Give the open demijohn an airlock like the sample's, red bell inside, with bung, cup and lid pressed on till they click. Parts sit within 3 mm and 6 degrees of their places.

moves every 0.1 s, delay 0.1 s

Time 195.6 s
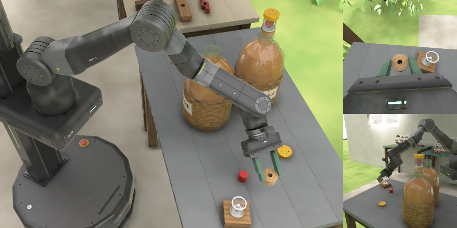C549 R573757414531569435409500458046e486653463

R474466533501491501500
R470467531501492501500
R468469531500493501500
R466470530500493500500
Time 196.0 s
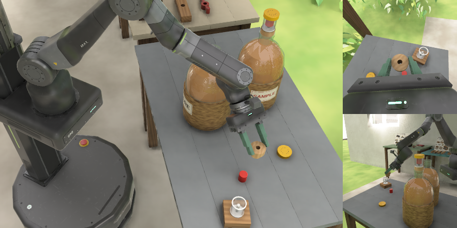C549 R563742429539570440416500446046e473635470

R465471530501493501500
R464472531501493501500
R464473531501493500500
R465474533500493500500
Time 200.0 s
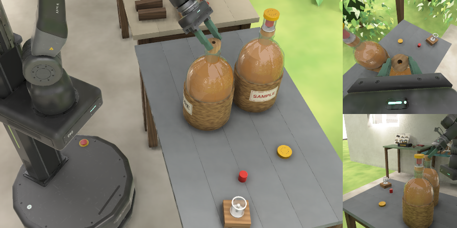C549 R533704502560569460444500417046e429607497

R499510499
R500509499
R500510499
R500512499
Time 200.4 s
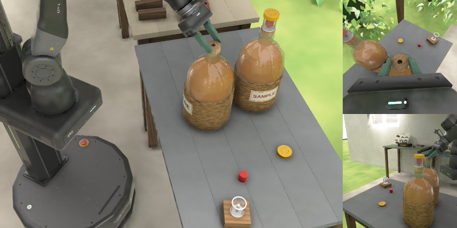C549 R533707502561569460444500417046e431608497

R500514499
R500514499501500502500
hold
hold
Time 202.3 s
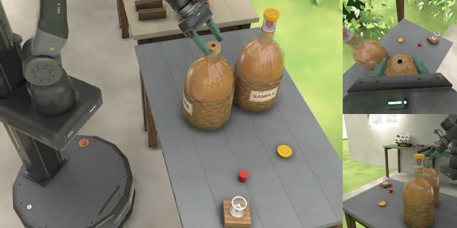C549 R533707502560569460444500417072e431608497

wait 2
R494491502
R490482503500501500500
R493479496500503500500
R502484484500505500500
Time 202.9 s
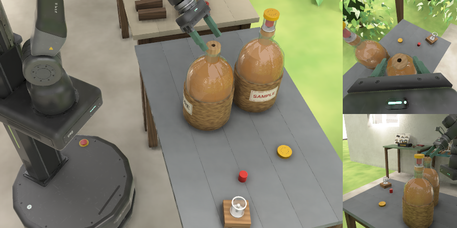C549 R531703503560569460444500417072e427607497

R511491469500507500500
R517498457500508500500
R518506451500509500500
R515511451500509500496
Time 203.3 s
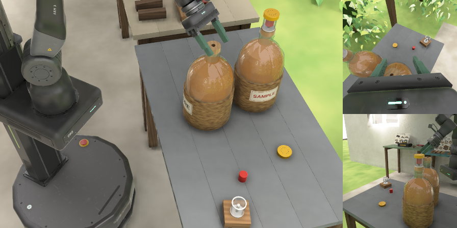C549 R535699491555570454436500423072e428607494

R511516451500509501500
R509519451500508501500
R507522452500508500500
R506524453500507500500
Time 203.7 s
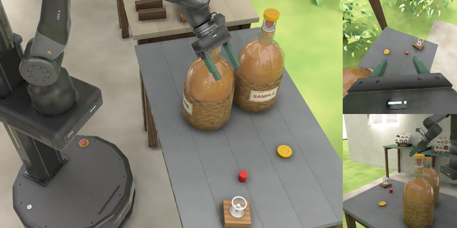C549 R541706468547571447426500433068e436609489

R506525454501507500500
R505527455501507501500
R504528456500506500500
R504529457499505500500
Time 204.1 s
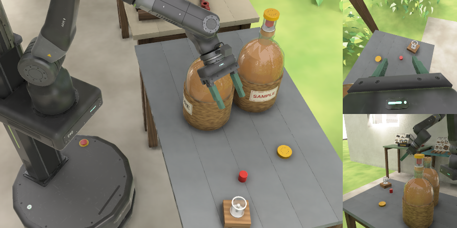C549 R543717448541572444419500441068e446614482

R503530457500506500500
R502531458500506500500
R501532458499505499500
R501532459499505499500
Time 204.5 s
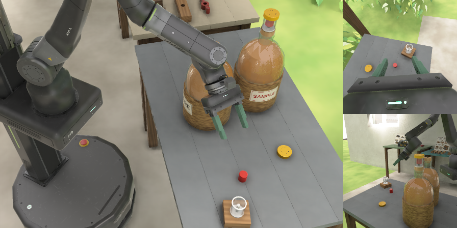C549 R545730429536572440415500448068e456621473

R500534460499505499500
R500534461498504499500
R500536465498503500500
R501537469499503500500
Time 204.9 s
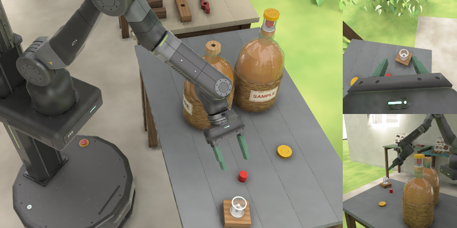C549 R545744412533570437412500453068e465630464

R502534476
R503528484
R502516492
R500506498
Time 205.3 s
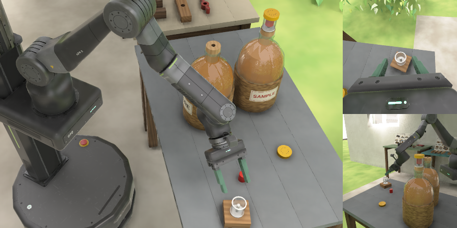C549 R546757403532570436411499455068e473640456

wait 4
R499500501
hold
R499500501
hold
hold
R501513495
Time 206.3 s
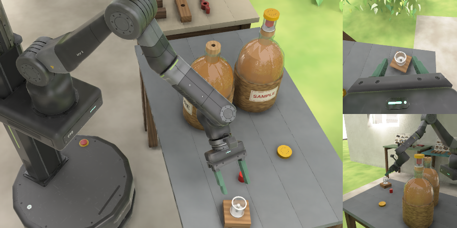C549 R547758403532570436411499455068e474641456

R504526489
R506533486
R506532487
R505529488
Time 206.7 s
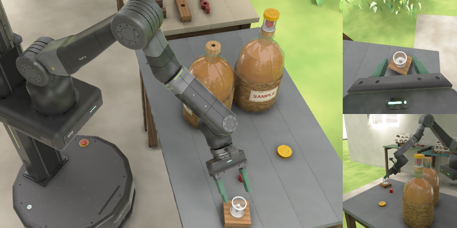C549 R548767399532570436411499455068e478648453

R504524490
R502516493
R501511496500500499500
hold
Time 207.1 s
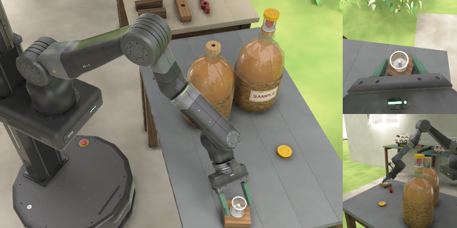C549 R550777395532570436411499455068e483657449

R500502500
hold
R500500501500500500460
R499500501500500500460
R499500500500500500460
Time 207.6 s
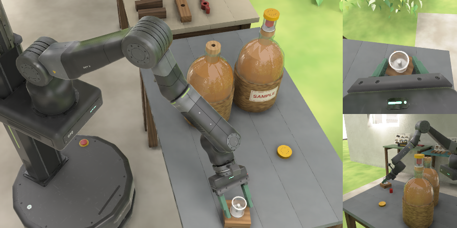C549 R551778395532570436411500455068e483658448

hold
R500500500500500500460
R500501501500500500490
R499501500500500500490
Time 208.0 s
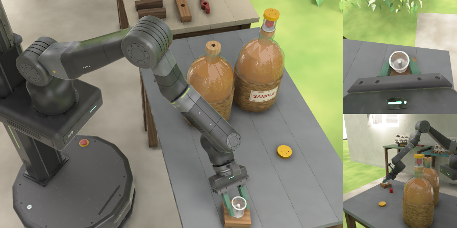C549 R551778394532570436411500455042e483658448

R499501500500500500490
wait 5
R499492501
R499483501
R500474500
R500470501
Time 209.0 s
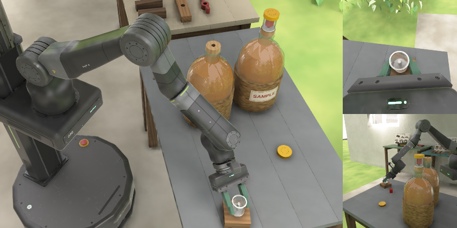C549 R550775395532570436411500455042e482656449

R500463508500499500500
R500457516500498500500
R499456525500497500500
R498458532500497500500
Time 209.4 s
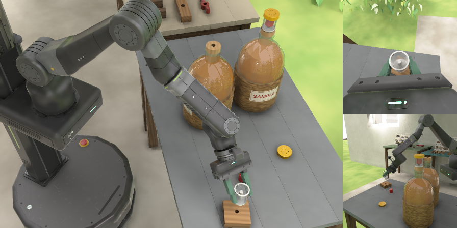C549 R551759398533570436411500454042e475645453

R498461537500496500500
R498464540501496500500
R496466541501496501500
R496466542500496501500
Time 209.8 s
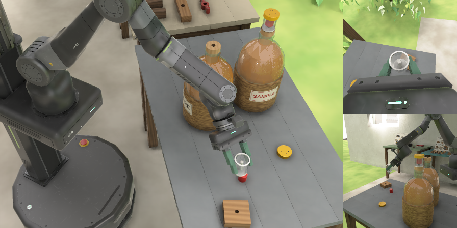C549 R550742413536570438414500449042e467632463

R496466542500495500500
R495467542500495500500
R494467542500495500500
R494468543500495500500
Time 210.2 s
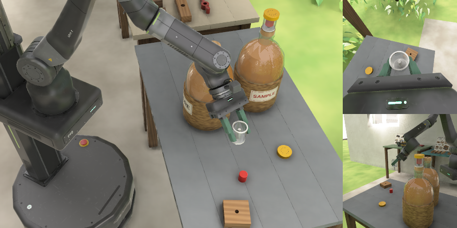C549 R548727431540570441418500443042e457621473

R493469543500495500500
R493469544500495500500
R492470544500495500500
R491471544500494500500
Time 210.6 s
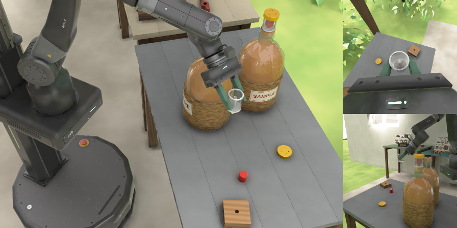C549 R546715447544570444422499438042e446614482

R490472545501493500500
R490472545501493500500
R489473545500493500500
R489473546500493500500
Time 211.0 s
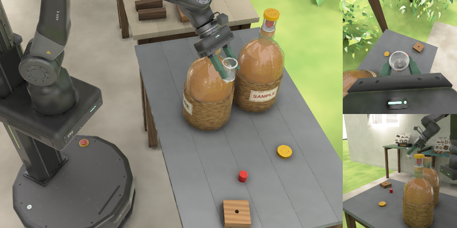C549 R542701469550570449428500430042e435609488

R489474546500492500500
R489476546500491500500
R489482543500492500500
R490490538500492500500
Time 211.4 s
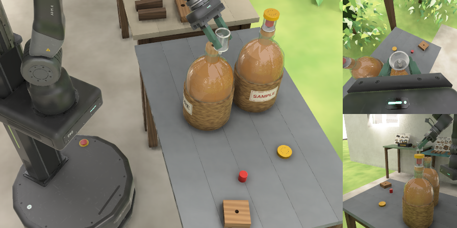C549 R537689489556570455437499422042e425606492

R493503527501494500500
R496512515
R499511506500499500500
hold
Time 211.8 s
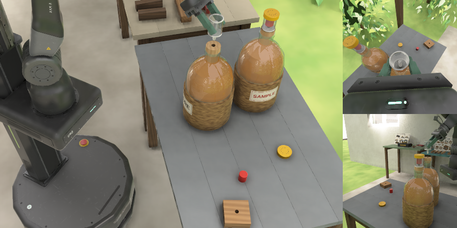C549 R534689501559570460444500417042e422605494

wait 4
R499501499
hold
R500501499
hold
hold
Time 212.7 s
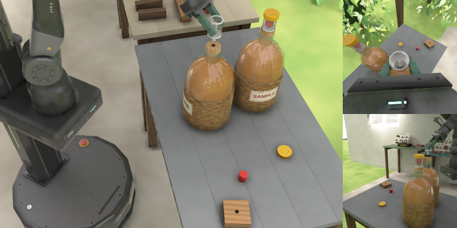C549 R534690501559570460444500417042e422605495

R499506500
R499510500
R500511500
R500508500
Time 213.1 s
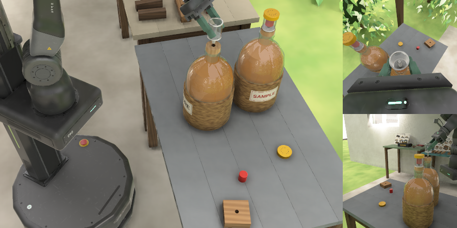C549 R534692501559570460444500417042e423605495

R500508500
R499508500
R499510500
R499511500
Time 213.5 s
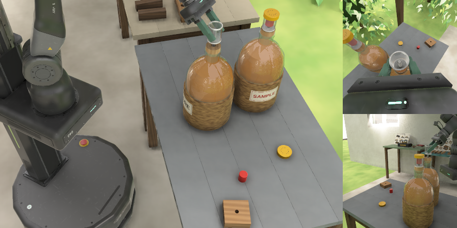C549 R534696501559570460444500417042e425606495

R500513500
R500512499
R500510499
R500508500
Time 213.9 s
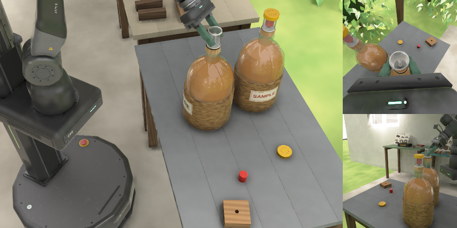C549 R534701501559570460444500417042e428607496

R500508500
R500510499
R500512499
R500513499
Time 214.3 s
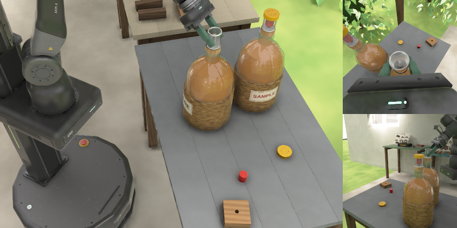C549 R534701502560569460444500417042e428607496

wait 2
R500509499
R500506499500500501525
R500505499
hold
R500505499500500500500
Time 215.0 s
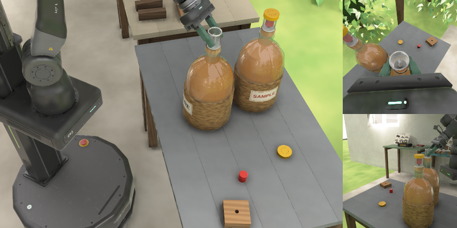C549 R534701502560569460444500417042e428607496

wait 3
R499501500
hold
hold
R491495506
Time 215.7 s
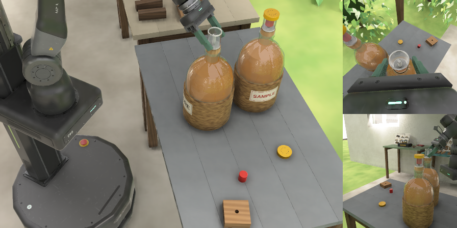C549 R534702501560569460444500417067e429607496

R480491513
R467496517501501501500
R460506516502502502500
R458516509502505502500
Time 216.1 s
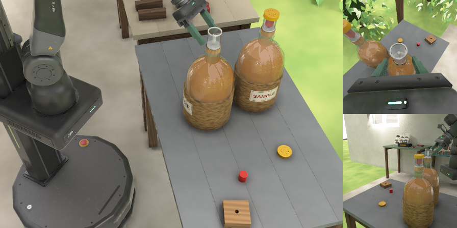C549 R527700506559570460444500417067e422605496

R461522498501507502500
R470522481500510502500
R480517466500513501500
R491512455500514500500
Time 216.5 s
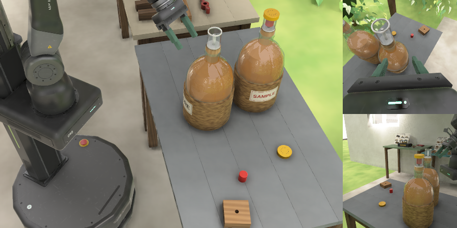C549 R511707505553572455436500423067e417604496

R500509448499514499484
R506510445498512499500
R510512447498510499500
R514516450498507499500
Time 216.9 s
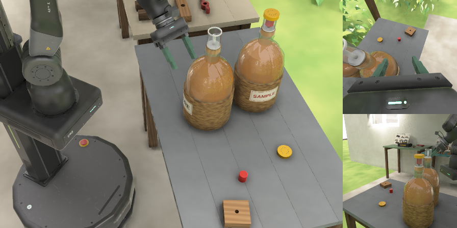C549 R510712484544571445422500437067e420605493

R518520453
R522525456
R524529460499498499500
R526533465500496499500
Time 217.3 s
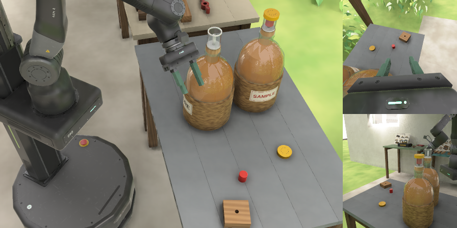C549 R517720464541570441418500442051e432608489

R528535469500495500500
R531536472500495500500
R532537475500494500500
R533538478500494500500
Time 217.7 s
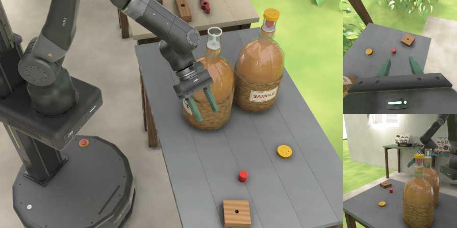C549 R527732451544570443421500438051e449615483

R533539480500495500500
R533540482500496499500
R532541483500496499500
R530542485499496500500
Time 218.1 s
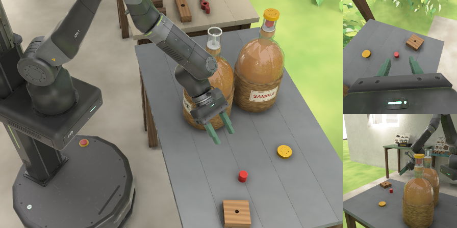C549 R542750441548570447426500433051e466628476

R527542487499496500500
R521538489
R514531490
R508518495500499499500
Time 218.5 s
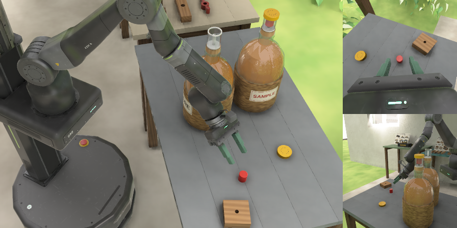C549 R552765435550570449429499430051e480643471

hold
hold
hold
hold
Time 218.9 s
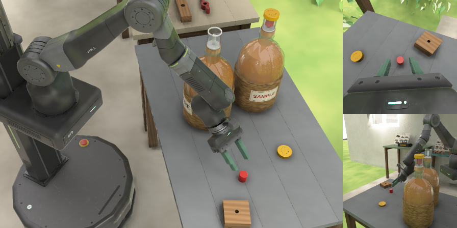C549 R555772433551569449430500429051e483647470

hold
hold
R499500501
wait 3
R503510496
R507520493
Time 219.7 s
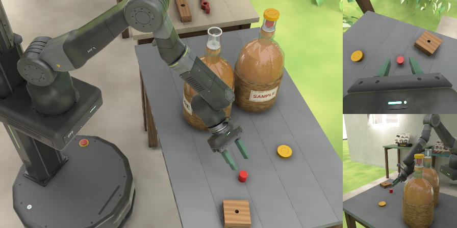C549 R556772433551569449430500429051e483647470

R508523492
R507519493
R504514495
R502509497
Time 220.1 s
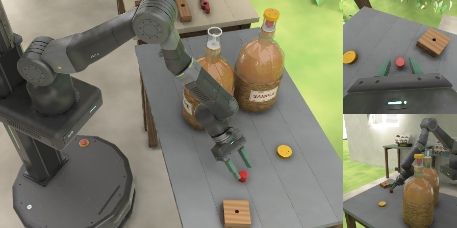C549 R559780430551570449430500429051e488654468

R501505499
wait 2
R499500500500500500460
R499500500500500500460
R499500500500500500460
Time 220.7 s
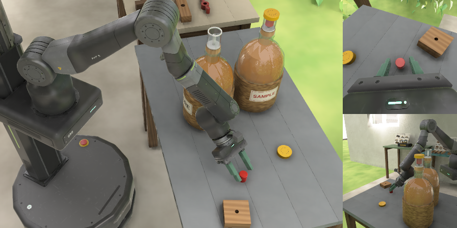C549 R560782430551570449430500429051e489657467

hold
R499500500500500500467
hold
hold
hold
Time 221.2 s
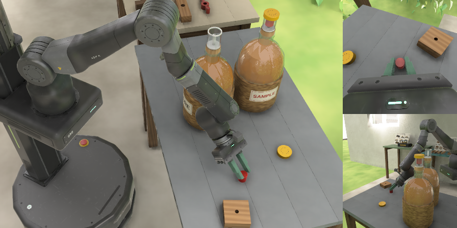C549 R559782430551570449430500429026e489657467

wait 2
R500490500
R500478501
R499465503500501500500
R497459506500502500500
R496453511500502500500
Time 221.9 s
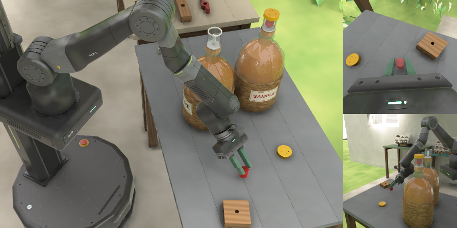C549 R560776430551570449430500429026e485650468

R496450515500502500500
R495449518500503500500
R494450520500503500500
R494450521500502500500
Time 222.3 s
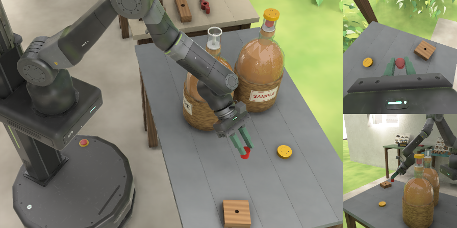C549 R558752436549569447427500432026e474636472

R495450521500502500500
R495451521
R494452522
R494452523
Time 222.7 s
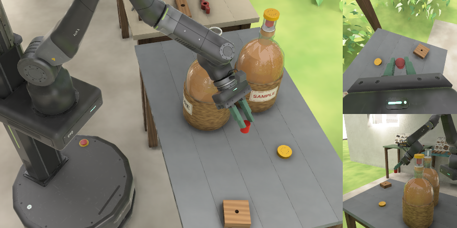C549 R556731445547569446425500434026e461624478

R493452524
R492453526501499500500
R491455529501498500500
R490457531500497500500
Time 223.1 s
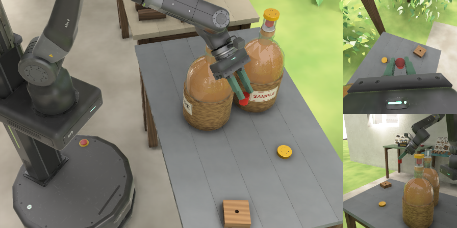C549 R553710456548570446425500434026e448615483

R488460533500496500500
R486462536500496500500
R484465538500495500500
R483468541500494500500
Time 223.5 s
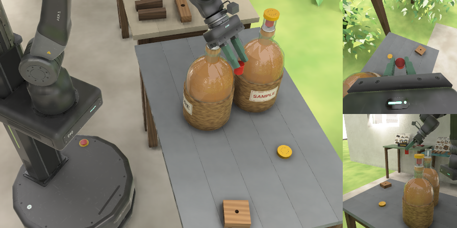C549 R548692470550570449429500430026e435609488

R482471542500493500500
R481475543500493500500
R479480543500492500500
R480491538500492500500
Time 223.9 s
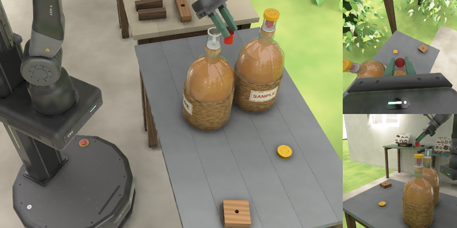C549 R540679488555569454436500423026e423605492

R484502531501493500500
R490512519501496500500
R494516509500498500500
R498513503
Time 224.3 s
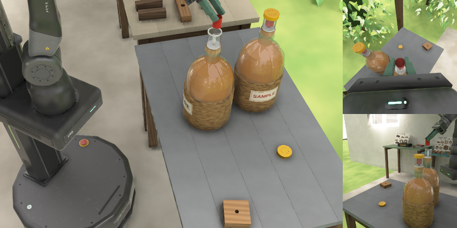C549 R534678501560569459444500417026e417604493

hold
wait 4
R499501499
hold
R500501499
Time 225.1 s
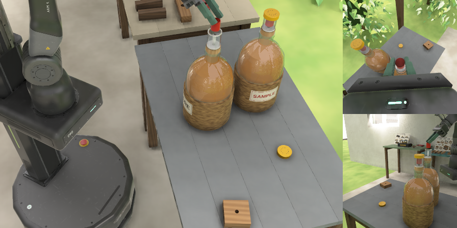C549 R533681502560569460444500417026e418604494

hold
hold
R499504500
R499507501
R499509501
